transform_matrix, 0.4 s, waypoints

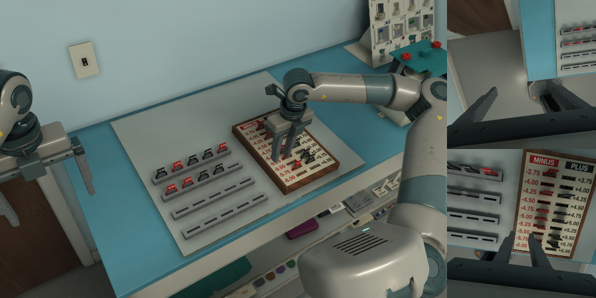R 523 -290 104, 0 0 -100, -1 -100 0, 36. L 502 318 328, 0 0 -100, 0 -100 0, 128. Base. Camera 21 271 917, 55 -38 -74, -52 -85 5
right matrix: 1.000 -0.013 -0.004 0.523 -0.013 -1.000 -0.001 -0.290 -0.004 0.001 -1.000 0.104; gripper: 0.036
left matrix: 1.000 0.001 -0.002 0.502 0.001 -1.000 0.002 0.318 -0.002 -0.002 -1.000 0.328; gripper: 0.128
base: 0.000 0.000 0.000

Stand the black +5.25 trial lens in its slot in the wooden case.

right matrix: 1.000 -0.013 -0.001 0.603 -0.013 -1.000 0.001 -0.134 -0.001 -0.001 -1.000 0.093
left matrix: 1.000 0.001 -0.002 0.502 0.001 -1.000 -0.001 0.319 -0.002 0.001 -1.000 0.327
